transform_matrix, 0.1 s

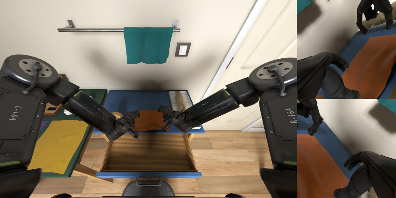R 486 -84 868, 27 9 -96, 90 34 28, 54, tips 12 6 104, 20 73 105, 5 73 105, -8 34 55, -18 33 50. L 454 76 861, 25 -7 -97, -92 30 -26, 55, tips 13 -5 104, 20 -73 105, 5 -73 105, -8 -34 55, -18 -33 50. Base. Head 0 46. Camera 135 0 1384, 69 0 -72, 0 -100 0
right matrix: -0.355 0.896 0.268 0.486 0.935 0.343 0.090 -0.084 -0.011 0.283 -0.959 0.868; gripper: 0.054; thumb: 0.012 0.006 0.104; index: 0.020 0.073 0.105; middle: 0.005 0.073 0.105; ring: -0.008 0.034 0.055; little: -0.018 0.033 0.050
left matrix: -0.309 -0.919 0.245 0.454 -0.951 0.300 -0.071 0.076 -0.009 -0.255 -0.967 0.861; gripper: 0.055; thumb: 0.013 -0.005 0.104; index: 0.020 -0.073 0.105; middle: 0.005 -0.073 0.105; ring: -0.008 -0.034 0.055; little: -0.018 -0.033 0.050
base: 0.000 0.000 0.000
head: -0.001 0.803

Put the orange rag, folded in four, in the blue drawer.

right matrix: -0.505 0.835 0.220 0.501 0.863 0.490 0.123 -0.076 -0.005 0.252 -0.968 0.869; gripper: 0.055; index: 0.020 0.074 0.105; little: -0.017 0.033 0.050
left matrix: -0.453 -0.869 0.197 0.454 -0.891 0.444 -0.092 0.069 -0.007 -0.218 -0.976 0.862; thumb: 0.013 -0.006 0.104; middle: 0.005 -0.074 0.105; little: -0.017 -0.033 0.049
